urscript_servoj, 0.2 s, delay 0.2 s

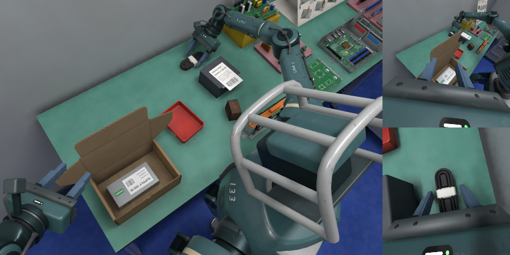R joints 87 58 -112 48 -35 73 -99, 537 -441 25, 16 58 -80, 96 -27 0, 64. L joints 56 50 -2 105 -67 98 -21, 418 236 361, 23 -84 -49, -96 -27 0, 46. Torso joints 375. Base. Camera 145 281 970, 20 -42 -89, -82 -57 9
servoj([1.5183, 1.0128, -1.9508, 0.8378, -0.6153, 1.2777, -1.7301]) # right
rq_move(106) # right
servoj([0.9724, 0.8659, -0.0428, 1.8401, -1.1725, 1.7090, -0.3587]) # left
rq_move(147) # left
set_torso([0.375])
set_base([0.000, 0.000, 0.0000])

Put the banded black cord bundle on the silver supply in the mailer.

servoj([1.4882, 1.0012, -1.9303, 0.8230, -0.6169, 1.2704, -1.7367]) # right
rq_move(189) # right
servoj([0.9661, 0.8659, -0.0412, 1.8414, -1.1737, 1.7075, -0.3615]) # left
set_torso([0.377])
